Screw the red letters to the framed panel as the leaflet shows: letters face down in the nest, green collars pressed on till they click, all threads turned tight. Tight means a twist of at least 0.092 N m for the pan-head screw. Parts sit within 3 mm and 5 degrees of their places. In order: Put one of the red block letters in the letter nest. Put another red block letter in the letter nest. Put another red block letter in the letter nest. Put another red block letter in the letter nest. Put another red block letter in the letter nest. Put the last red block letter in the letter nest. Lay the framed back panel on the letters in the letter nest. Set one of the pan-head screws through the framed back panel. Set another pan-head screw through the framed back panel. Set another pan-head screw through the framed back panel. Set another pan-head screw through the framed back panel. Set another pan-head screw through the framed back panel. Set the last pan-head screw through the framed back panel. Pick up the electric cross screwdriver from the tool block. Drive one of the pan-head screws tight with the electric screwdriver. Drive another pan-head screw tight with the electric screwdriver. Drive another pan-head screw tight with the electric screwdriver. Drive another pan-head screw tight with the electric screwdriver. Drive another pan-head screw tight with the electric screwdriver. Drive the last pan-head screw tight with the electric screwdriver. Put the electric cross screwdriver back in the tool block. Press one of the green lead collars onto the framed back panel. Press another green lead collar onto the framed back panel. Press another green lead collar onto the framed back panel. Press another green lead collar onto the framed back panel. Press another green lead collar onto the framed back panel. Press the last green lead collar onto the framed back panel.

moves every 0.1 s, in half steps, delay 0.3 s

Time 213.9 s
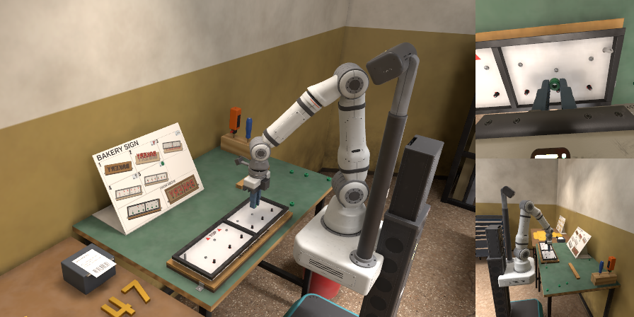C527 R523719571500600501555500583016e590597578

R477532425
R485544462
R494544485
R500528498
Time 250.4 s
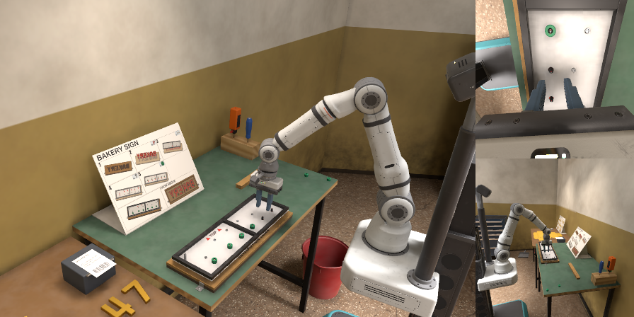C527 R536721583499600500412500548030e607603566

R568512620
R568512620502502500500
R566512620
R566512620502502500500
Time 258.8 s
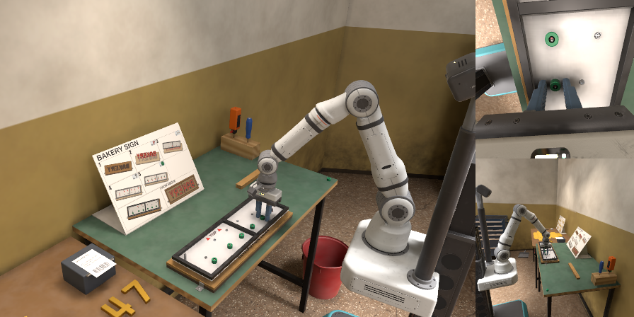C527 R533730573501600500416500553027e599606564

R553458564
R574480590500502500500
R587500601
R590512607500504500500
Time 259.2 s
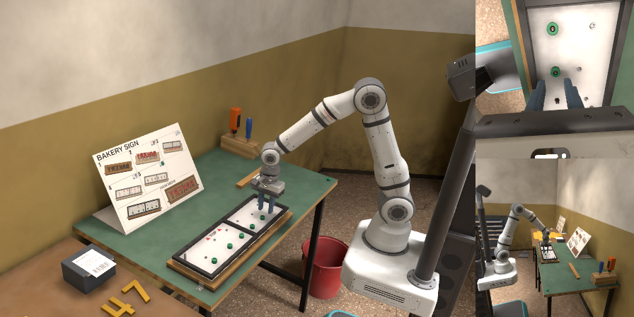C527 R538721580500600500415500553031e608602565

R590516607
R590516607
R592516608502502500500
R590514609
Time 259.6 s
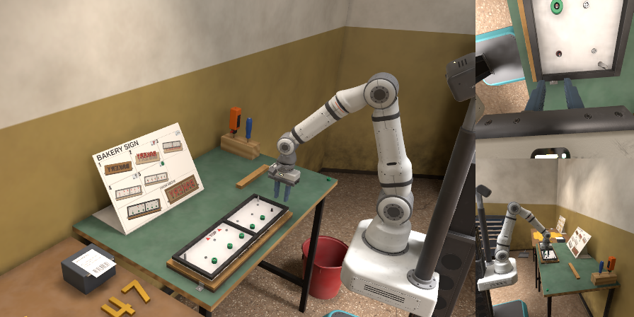C527 R555722601499600499417500555031e617600571

R592514608502504498500
R590516609
R590516609
R590514609502502500500
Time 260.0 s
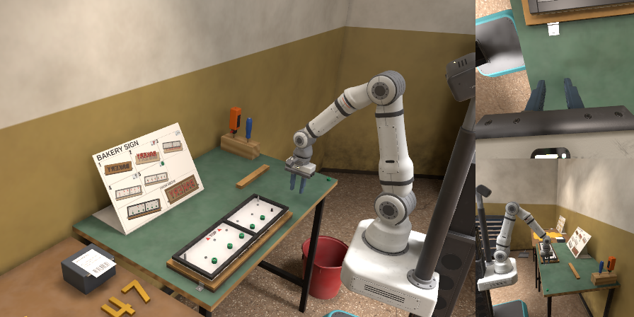C527 R576725625499600499418500557031e622600578

R592514608
R591514611502504500500
R588516609
R582514600
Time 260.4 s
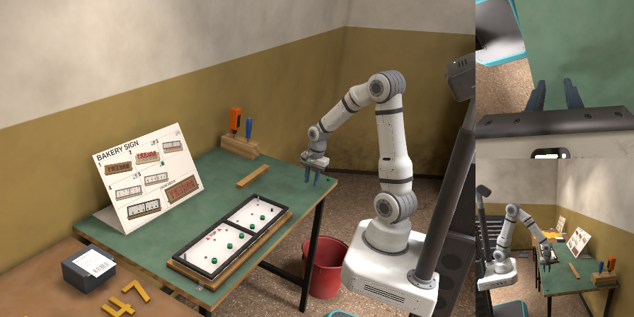C527 R594728646499600499419500558031e626602589

R573512588502502498500
R556510567
R539508546
R520504524
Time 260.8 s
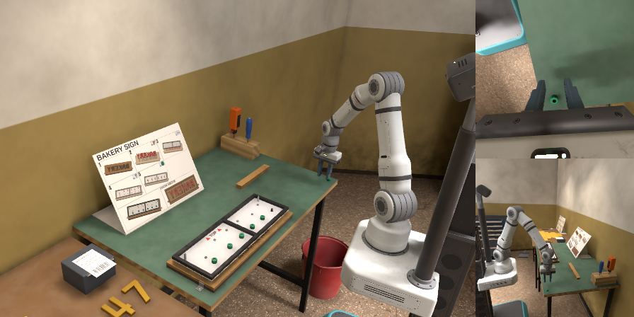C527 R608730664499600499420500559031e630606601

hold
hold
hold
hold
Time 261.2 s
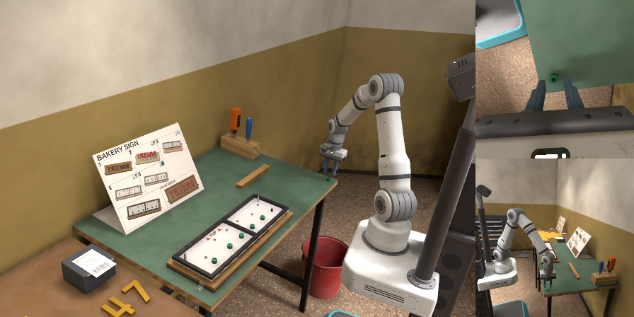C527 R613731670500600499420500560031e631608605

R502516500500502500500
R503532497
R504538499
R502530500502500500500
R500518500
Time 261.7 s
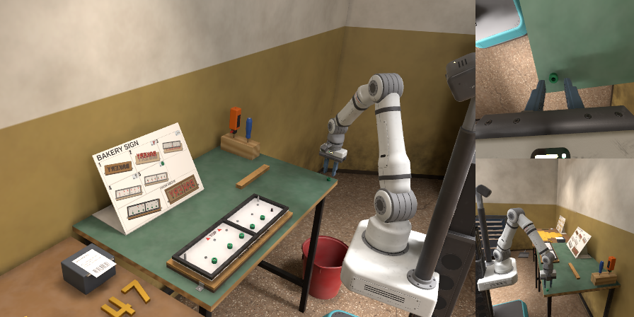C527 R613733670500600500420500560031e631609607

hold
hold
R500500500500500500477
R500500500
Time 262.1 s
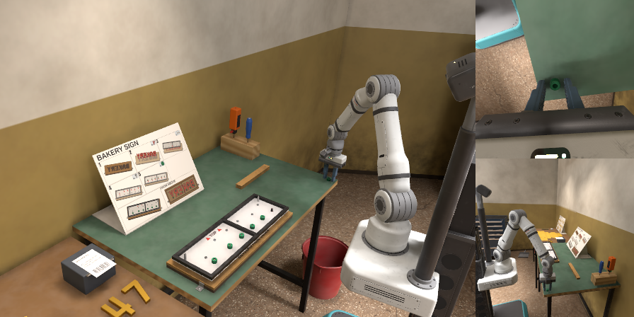C527 R613738670500600500420500560031e630610609

hold
hold
hold
hold
hold
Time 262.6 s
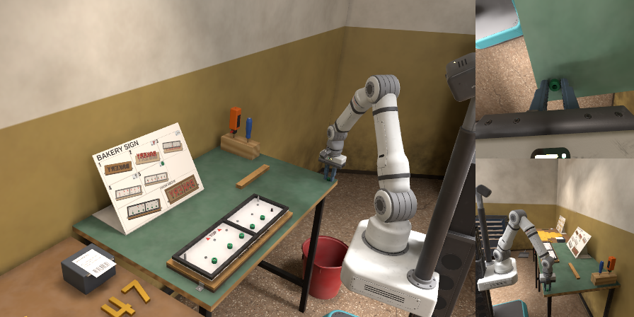C527 R613739670500600500420500560017e630610609

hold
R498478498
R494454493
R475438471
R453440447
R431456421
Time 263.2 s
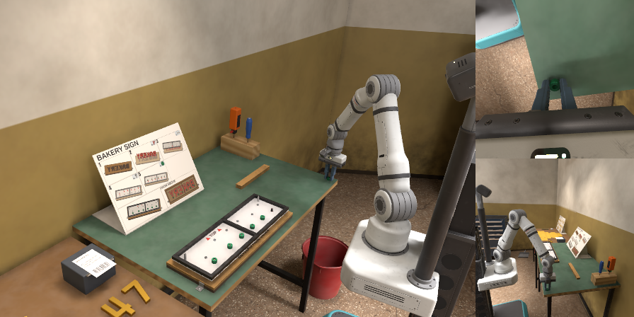C527 R613734669500600500420500560016e631609606

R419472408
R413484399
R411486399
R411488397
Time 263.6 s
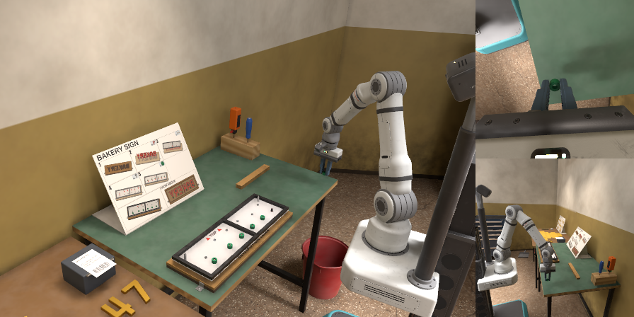C527 R599725653500600501420500560017e629603592

R411488397
R409488398
R409486400
R411486399
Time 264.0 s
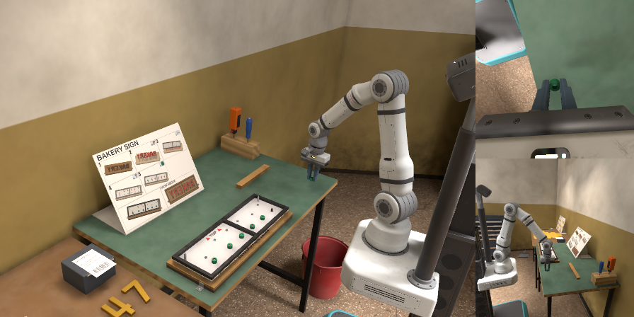C527 R583722635501600501420500560016e625600581

R411486399
R409486398
R409488398
R411488399
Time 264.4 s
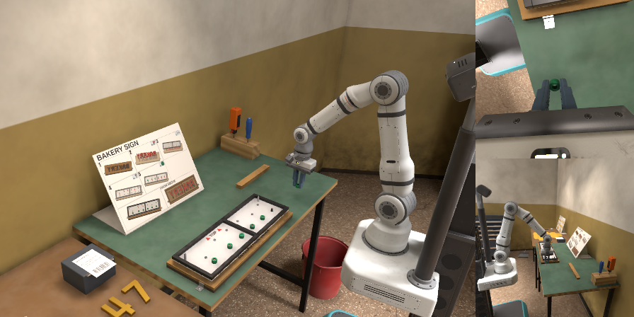C527 R566719614501600501420500560016e622599573

R417492406
R437510428
R456532452
R479544478
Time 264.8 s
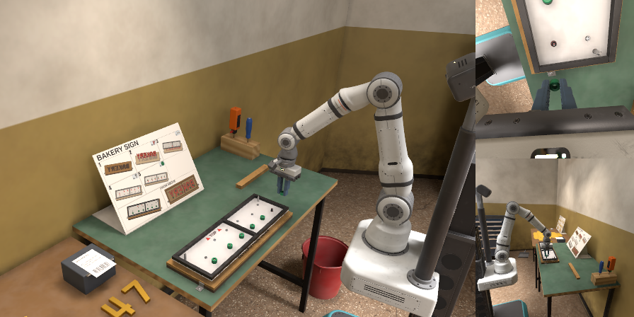C527 R547717592501600501420500560016e616600568

R492542494
R500526500
hold
hold
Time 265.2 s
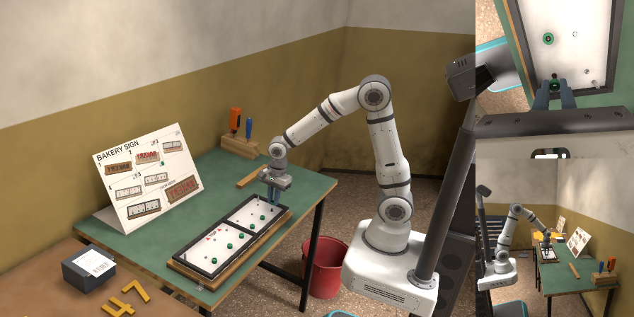C527 R543725588500600500420500560016e609602568

hold
R500504500
R500510498
R500514498
R500516500
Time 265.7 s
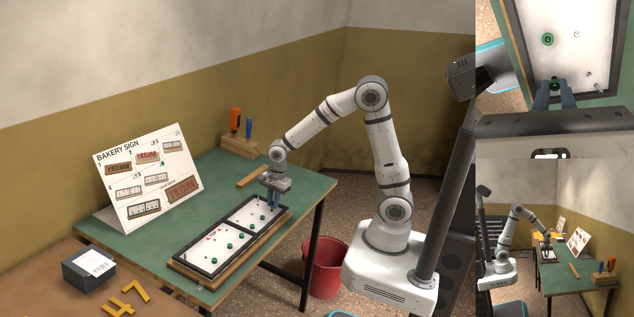C527 R543726588500600501420500560016e608602568

R500516500
R500518500
R500518500
R500520500
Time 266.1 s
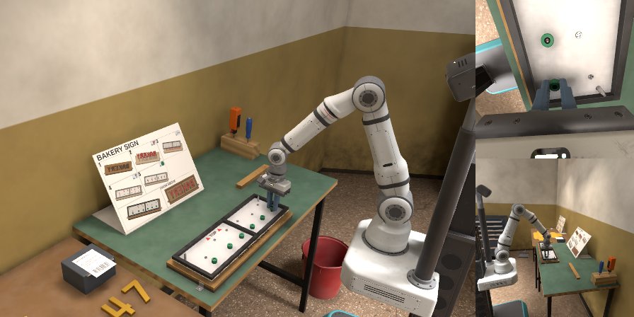C527 R543729588500600500420500560016e606603569

R500522500
hold
hold
R500510500
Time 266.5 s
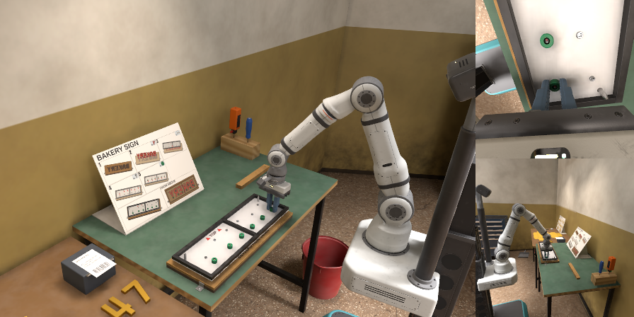C527 R543730588500600501420499560016e604604569

R502502500498500500510
R502500500
R500500500500500500500
hold
hold
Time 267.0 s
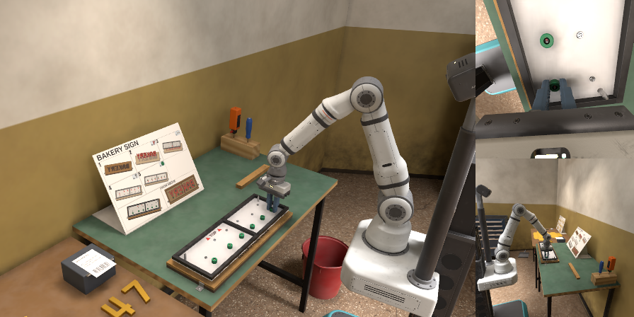C527 R543730588500600500420500560025e605604569

hold
R502476500
R500450500500500500534
R500418500
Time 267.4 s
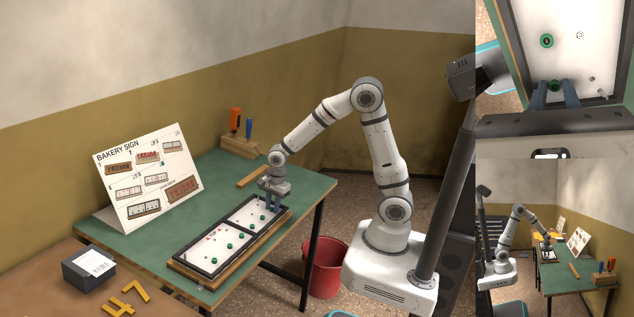C527 R543730588500600500420500560026e605604569

R500400500
R500392500
R502398500
R500420500
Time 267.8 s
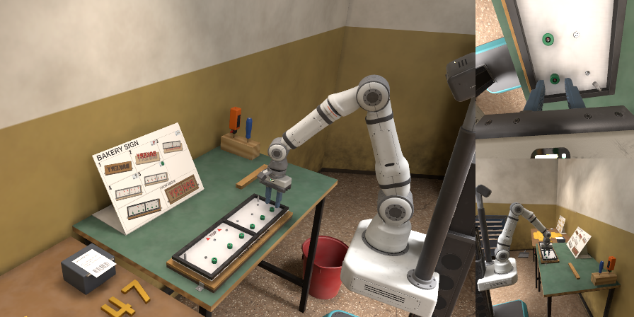C527 R543719588500600500420500560042e614600567

R500442500
R500470500
R500490500
hold
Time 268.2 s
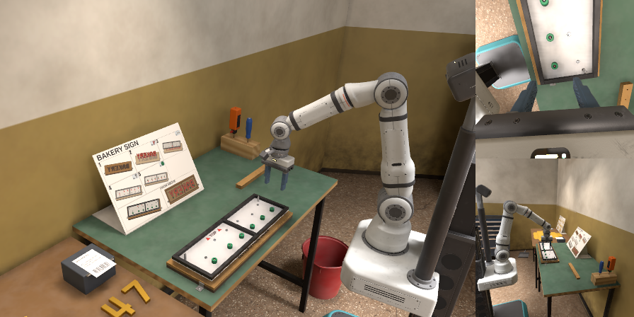C527 R543700588500600500420499560060e623597564

hold
hold
hold
hold
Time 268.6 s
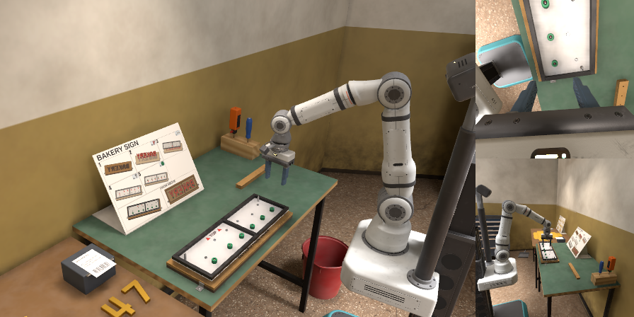C527 R543698588500600500420500560060e623597564

hold
hold
hold
hold
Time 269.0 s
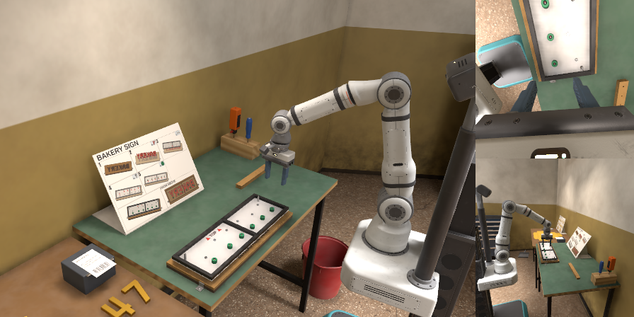C527 R543698588500600500420500560060e623597564

hold
hold
hold
hold
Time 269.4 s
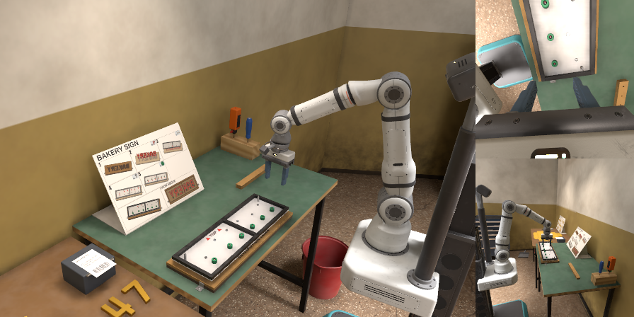C527 R543698588500600500420500560060e623597564

done
